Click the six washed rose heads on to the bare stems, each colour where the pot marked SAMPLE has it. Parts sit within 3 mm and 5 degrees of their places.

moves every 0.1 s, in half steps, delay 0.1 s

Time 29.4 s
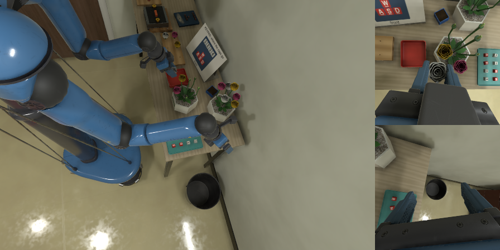C567 R568713317550587502555470422094e465695313 L514717401552585506512500401035e415699412

L555502418
L562510429
L560518441
L546522461
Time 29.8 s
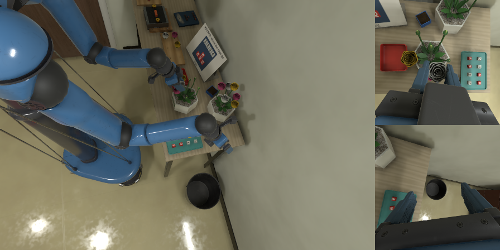C567 R568714317550587502555470422094e465695313 L525718385551586506512500401035e425697407

L528524480
L513516494
hold
hold
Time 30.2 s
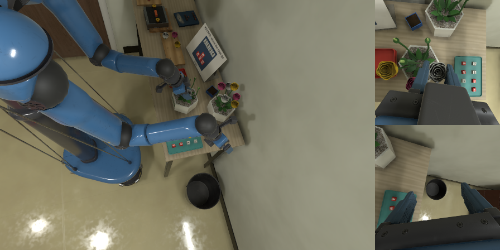C567 R568714317550587502555470422094e465695313 L532722379551586506511500401035e431695404

hold
L502504501
L502510501
L500514500
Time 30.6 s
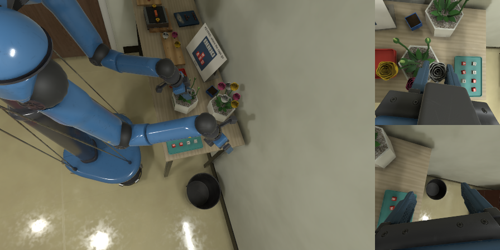C567 R568714317550587502555470422094e465695313 L532723379551586506511500401035e431695404

L499518502
L497520501
L500524500
L502522501
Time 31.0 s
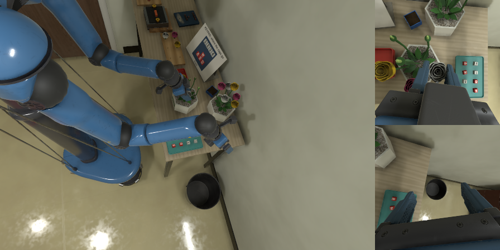C567 R568713317550586502555470422094e465695313 L532726379552585505511500401035e430695404

L500528500
L500530500
L502526501
L502516501
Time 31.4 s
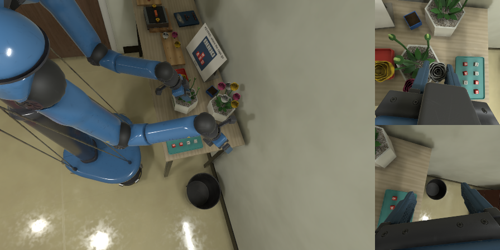C567 R567713317550586502555470422094e465695313 L532727379553584506511500401035e429695404

L499506502
L500500500
L500494500
hold
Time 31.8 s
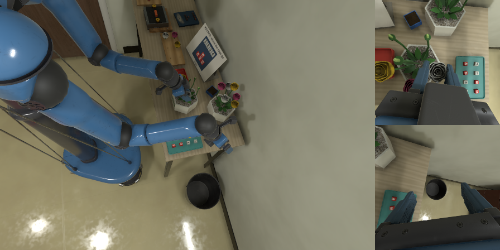C567 R568714317550587502555470422094e465695313 L532727379552585506511500401035e429696404

L502494501
hold
hold
L500498500502500501510
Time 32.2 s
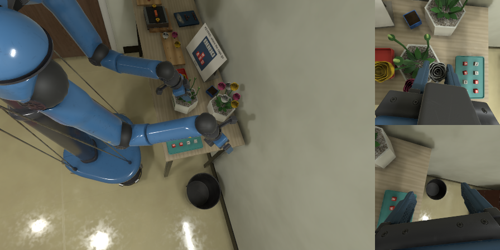C567 R568713317550587502555470422094e465695313 L532727379552585505511499401035e430695404

L498500499
L497500501
hold
hold
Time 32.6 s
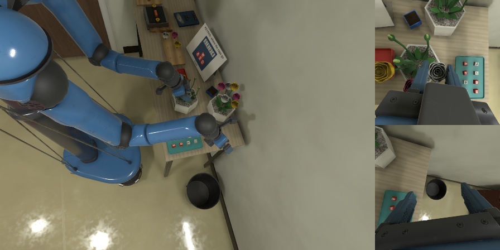C567 R568713317550587502555470422094e465695313 L532726379552585506511500401045e430695404

hold
hold
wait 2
L492482499
L483464500
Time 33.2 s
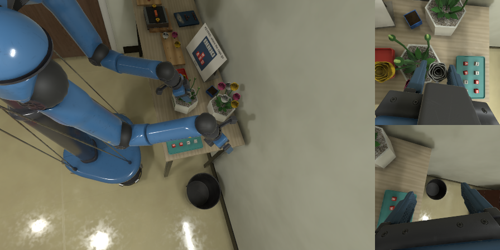C567 R568714317550587502555470422094e465695313 L532726379551586506511500401045e430695404

L476454508
L470452519
L464464547500498500500
L460480575500496500507
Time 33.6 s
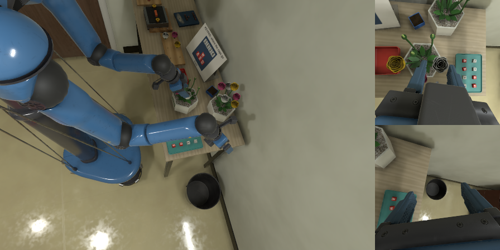C567 R568714317550587502555470422094e465695313 L526716383552585506511500401045e426697406

L460494594500494500500
L462506599500494500500
L464514600499492502500
L467516599499490502500
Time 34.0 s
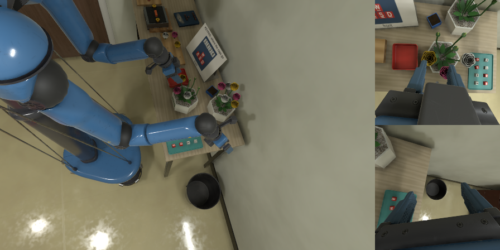C567 R568713317550587502555470422094e465695313 L519715401551585507515500401045e418699411

L469518597502490501500
L468520599502488501500
L470520600500488500500
L470520600502488501500
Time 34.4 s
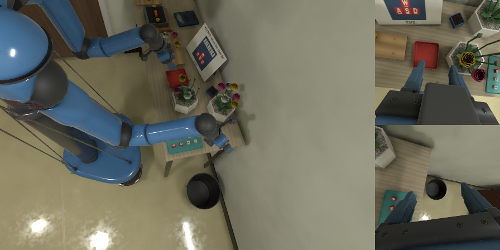C567 R568714317550587502555470422094e465695313 L511720426550586511523499403052e407700415

L470524600502486501500
L473528599500486500500
L473528599503488499500
L474528597503488499500
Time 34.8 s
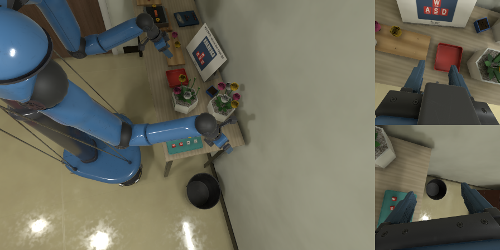C567 R568713317550587502555470422094e465695313 L505725445549586515531499405052e404700415

L474530597500488500500
L474532597502490501500
L474532597502492501500
L475534597502494501500
